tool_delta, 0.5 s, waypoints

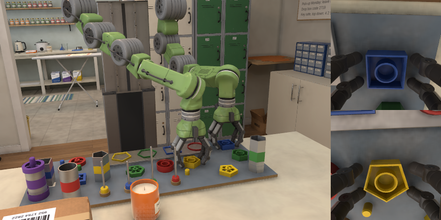R 72 445 854, 0 100 0, 97 0 23, 57, tips 18 -37 147, 18 36 146, -18 36 146, -18 -36 146. L 216 445 986, 1 100 0, 97 0 23, 60, tips 18 38 147, 18 -38 146, -18 -38 146, -18 38 146. Base. Camera 1335, -1 30 96, 100 3 0

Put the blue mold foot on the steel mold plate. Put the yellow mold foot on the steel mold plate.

R499501500500501499489t500505500i500495500m500495500r500505500 L500500500500500499490t500495500i500505500m500505500r500495500 B500500500
